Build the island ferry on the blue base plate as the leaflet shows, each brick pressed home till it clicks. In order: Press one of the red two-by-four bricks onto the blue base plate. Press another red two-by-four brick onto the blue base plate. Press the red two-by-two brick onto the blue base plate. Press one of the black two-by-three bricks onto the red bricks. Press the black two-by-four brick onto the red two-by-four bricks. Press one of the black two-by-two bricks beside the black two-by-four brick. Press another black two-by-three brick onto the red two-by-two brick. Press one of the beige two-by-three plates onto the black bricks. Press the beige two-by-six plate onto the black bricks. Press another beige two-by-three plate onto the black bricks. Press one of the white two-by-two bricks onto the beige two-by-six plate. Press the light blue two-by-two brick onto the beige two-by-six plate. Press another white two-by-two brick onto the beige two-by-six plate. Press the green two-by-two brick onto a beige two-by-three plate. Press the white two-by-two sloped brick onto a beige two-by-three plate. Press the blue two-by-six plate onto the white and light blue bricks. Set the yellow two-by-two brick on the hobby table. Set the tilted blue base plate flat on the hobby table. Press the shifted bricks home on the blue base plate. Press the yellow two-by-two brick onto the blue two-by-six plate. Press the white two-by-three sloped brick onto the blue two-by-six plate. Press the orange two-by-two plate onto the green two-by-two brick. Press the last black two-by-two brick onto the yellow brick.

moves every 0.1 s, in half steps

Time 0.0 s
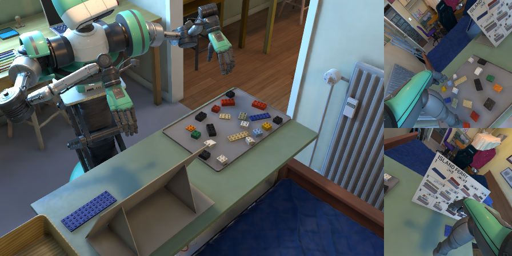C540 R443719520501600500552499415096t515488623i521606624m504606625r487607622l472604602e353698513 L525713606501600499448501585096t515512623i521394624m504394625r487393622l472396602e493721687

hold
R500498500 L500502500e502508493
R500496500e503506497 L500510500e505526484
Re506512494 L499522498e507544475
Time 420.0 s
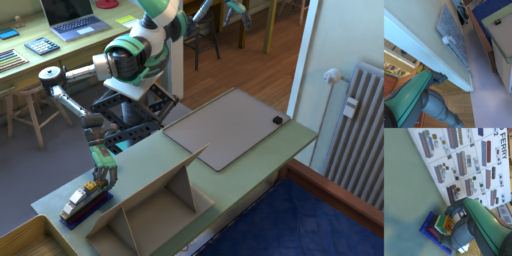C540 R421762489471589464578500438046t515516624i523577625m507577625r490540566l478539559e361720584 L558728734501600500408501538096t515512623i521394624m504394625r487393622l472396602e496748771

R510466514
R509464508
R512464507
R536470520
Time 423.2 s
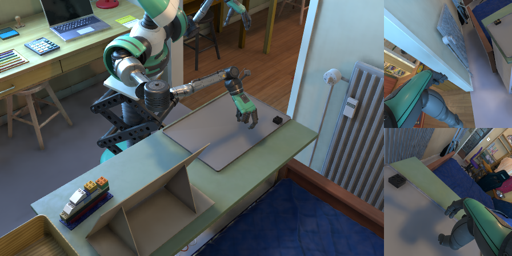C540 R559761575496600497572501430046t515516624i523577625m507577625r490540566l478539559e470710549 L558728734501600500407501538096t515512623i521394624m504394625r487393622l472396602e496748771

R590508556504502493500e575508561
R590508556503500495500e573508568
R590506556503500495500
R585506551
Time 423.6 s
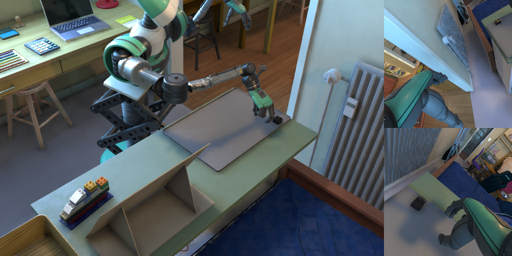C540 R579763588499600500571501429046t515516624i523577625m507577625r490540566l478539559e486712564 L558728734501600500408501538096t515512623i521394624m504394625r487393622l472396602e496748771

R577504546
R564504537
R551502530
R536500520
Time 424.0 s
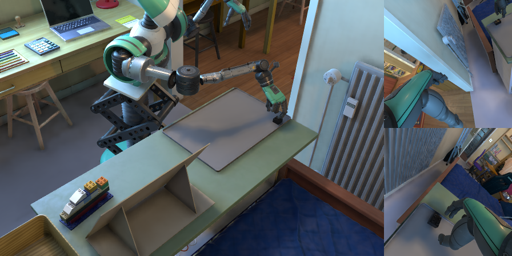C540 R593764597499600500571501429046t515516624i523577625m507577625r490540566l478539559e496714581 L558728734501600500408501538096t515512623i521394624m504394625r487393622l472396602e496748771

R522500512
R509500503
hold
hold
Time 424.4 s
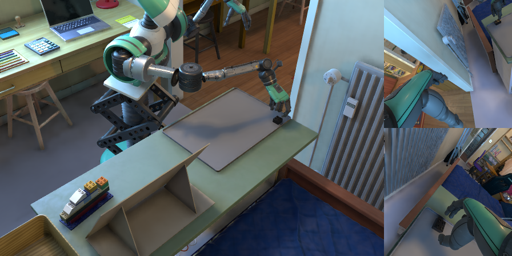C540 R596764598500600500571500429046t515516624i523577625m507577625r490540566l478539559e498714585 L558728734501600500408501538096t515512623i521394624m504394625r487393622l472396602e496748771

R500500500
hold
R500500500
R502510499
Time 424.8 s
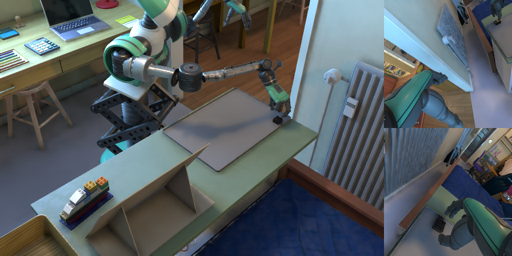C540 R596764599500600500571500429046t515516624i523577625m507577625r490540566l478539559e498714585 L558728734501600500408501538096t515512623i521394624m504394625r487393622l472396602e496748771

R504522499
R504530499
R503530497
R502524499
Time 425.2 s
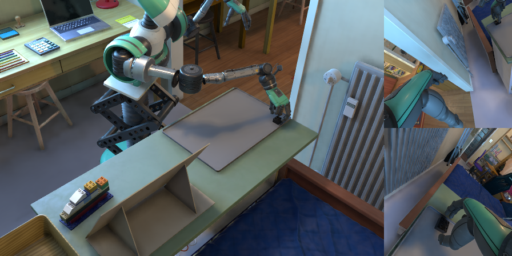C540 R597770598500600500571500429046t515516624i523577625m507577625r490540566l478539559e498717587 L558728734501600500408501538096t515512623i521394624m504394625r487393622l472396602e496748771

R501516502
R499508502
R496502501
R493500504e498492492
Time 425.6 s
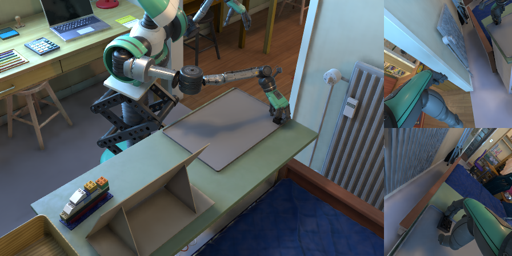C540 R597772598500600500571500429046t515516624i523577625m507577625r490540566l478539559e498718587 L558728734501600500408501538096t515512623i521394624m504394625r487393622l472396602e496748771

R490500507
R490498509
R490500509
R494504506
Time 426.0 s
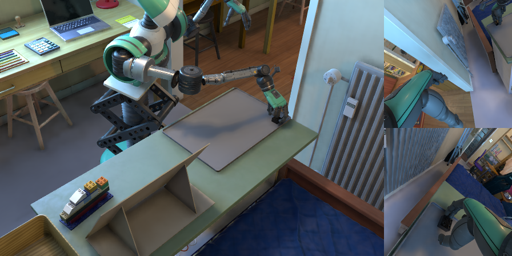C540 R595772600500600500571500429046t515516624i523577625m507577625r490540566l478539559e498717585 L558728734501600500408501538096t515512623i521394624m504394625r487393622l472396602e496748771

R497508503
R500506500
hold
R500500500
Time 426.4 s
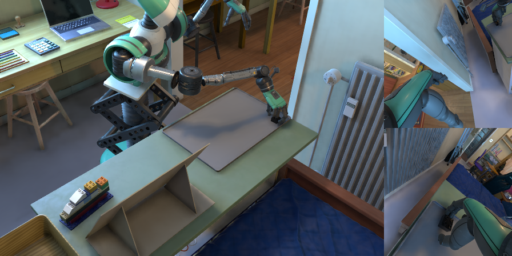C540 R595774601500600500571500429046t515516624i523577625m507577625r490540566l478539559e498718585 L558728734501600500408501538096t515512623i521394624m504394625r487393622l472396602e496748771

hold
Rt500503500i500498500m500498500
Rt500505500i500495500m500496500
Rm500496500
Rt500504500i500495500m500496500
Rt500504500i500495500m500496500
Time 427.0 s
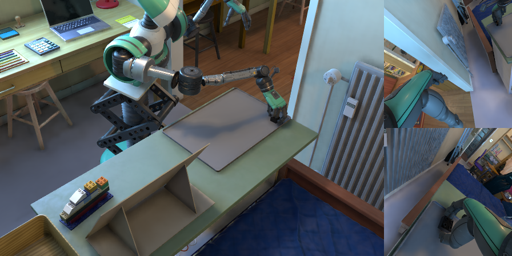C540 R595774601500600500571500429037t515521624i523572625m507573625r490540566l478539559e498718585 L558728734501600500408501538096t515512623i521394624m504394625r487393622l472396602e496748771

Ri500495500m500496500
Rt500504500i500495500m500496500
Rt500504500i500495500m500496500
Rt500499500i500495500m500496500
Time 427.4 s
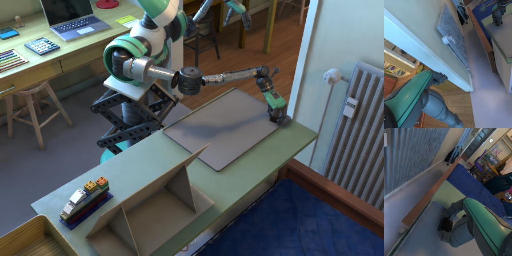C540 R595774601500600500571500429029t515523624i524567626m507569625r490540566l478539559e498718585 L558728734501600500408501538096t515512623i521394624m504394625r487393622l472396602e496748771

Rt500506499i500497499m500498499
Rt502519495i499492497m499493497r500500498l500500498
Rt503533489i498488496m499489495r500500497l501500497
Rt504534487i498485495m499486494
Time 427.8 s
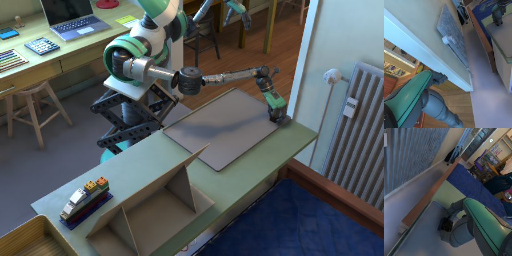C540 R595774601500600500571500429026t515525624i524566625m506567625r490540564l479539558e498718585 L558728734501600500408501538096t515512623i521394624m504394625r487393622l472396602e496748771

Ri498483495m500485495r500500497l501501497
Rt503532488i498482494m500485494r500500497
Rl500500498
Rm499484494r500500497l500500498
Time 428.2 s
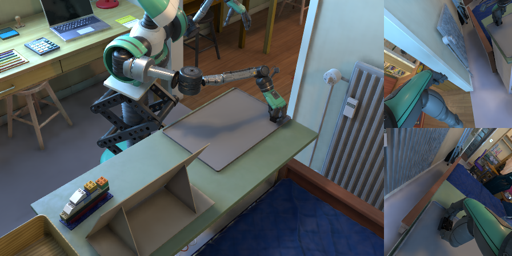C540 R595774601500600500571500429026t515526624i524566625m507568625r491540561l479540555e498718585 L558728734501600500408501538096t515512623i521394624m504394625r487393622l472396602e496748771

R500496500
R500482500r500501497l500501498
R495466497
R479450487
